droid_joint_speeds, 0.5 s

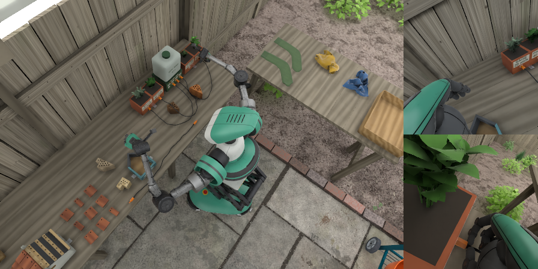R joints 116 53 -105 54 -112 79 -79, 669 -546 32, 21 12 -97, -3 -99 -13, 0, tips 18 38 106, 22 56 110, 6 44 67, -10 41 60, -22 40 55. L joints 112 75 -47 102 95 -99 33, 485 336 309, -1 -23 -97, -100 1 1, 96, tips 15 12 123, 21 -106 124, 4 -106 125, -13 -107 122, -28 -104 102. Torso joints 123. Base. Camera -46 658 1678, 19 -38 -91, -80 -59 8

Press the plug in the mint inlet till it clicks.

[0.15, 0.20, -0.14, 0.35, 0.01, 0.04, 0.13, 0.83, -0.003, -0.043, 0.008, -0.006, 0.053, 0.008, 0.000, 0.000, 0.015, 0.001, -0.002, 0.008, 0.000, 0.000, 0.004, 0.01, 0.02, 0.01, 0.02, 0.01, -0.01, 0.01, 0.00, 0.000, 0.000, 0.000, 0.000, 0.000, 0.000, 0.000, 0.000, 0.000, 0.000, 0.000, 0.000, 0.000, 0.000, 0.000, -0.001, 0.003, 0.000, 0.013]
